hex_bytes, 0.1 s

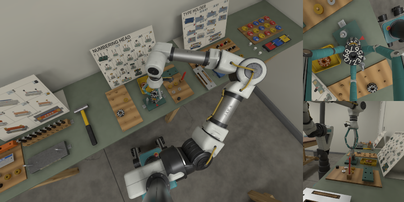R 18 738 329, 1 100 -2, -51 -1 -86, 45, tips 0 -29 199, 24 14 199, -26 15 199. Camera 869, 0 93 36, 100 0 0

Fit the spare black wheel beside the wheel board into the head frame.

7FF7FB875800800800D3B800800800800800800800800800
